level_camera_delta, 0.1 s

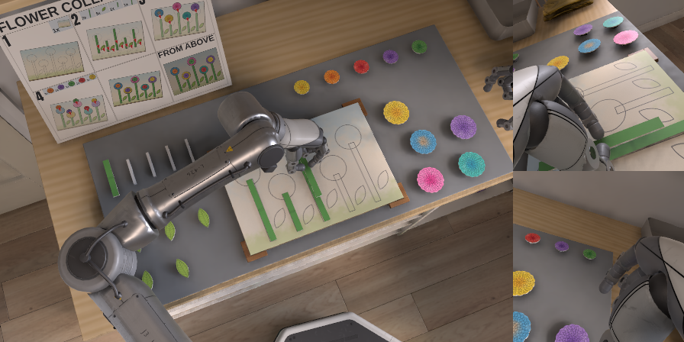R 469 929 445, -28 96 -5, -16 0 99, 40, tips 13 12 129, 16 89 130, 7 47 80, -11 44 72. L 104 1026 351, 11 96 -26, -91 -1 -41, 0, tips 18 -38 123, 19 -61 124, 7 -47 75, -11 -45 67. Base. Camera 1089, 0 95 31, 100 0 0

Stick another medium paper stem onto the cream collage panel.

R500501500500500500501t500499500i499500500m500500500r500500500 L556501500501500500500t500497499i500503499m500500500r500500499 B500500500
